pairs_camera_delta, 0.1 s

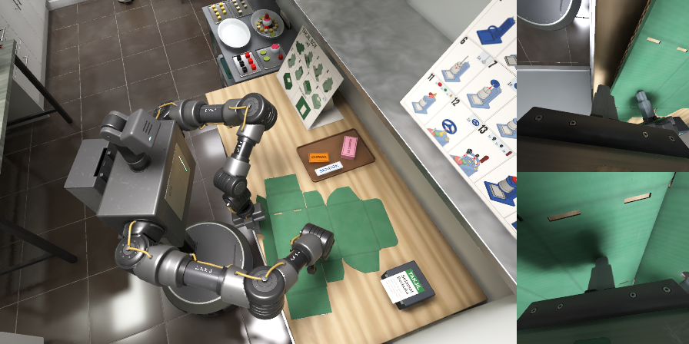R 155 271 1197, -20 18 96, -96 15 -23, 0. L -3 218 1178, 33 67 67, 94 -32 -14, 0. Base. Camera 1183, -9 -53 -84

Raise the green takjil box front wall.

R: position x=+1 y=+8 z=+12 rotation rx=-0.4 ry=-0.6 rz=+0.4 | L: position x=+42 y=-7 z=+3 rotation rx=-1.8 ry=+0.3 rz=+0.0 grip=+1 | base forward=+0 left=+0 turn_left=+0.0
